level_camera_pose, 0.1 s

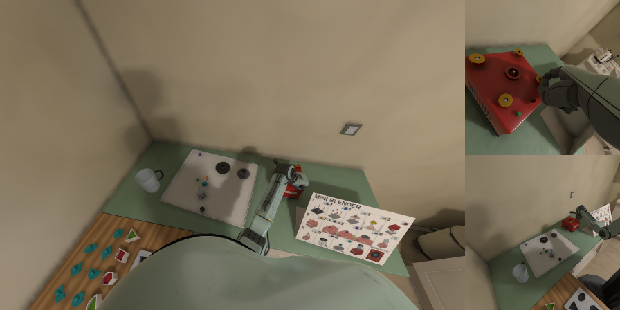R 349 809 449, -1 100 0, 98 1 21, 0, tips 42 93 114, 38 136 144, 7 48 77, -13 45 71. Base. Head -29 49. Camera 952, 0 76 65, 100 0 0
R587702362499600500598501521000t500500500i500500500m500500500r500500500 B500500500 E500500

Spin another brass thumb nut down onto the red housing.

R580703362500600500598500521000i499496502
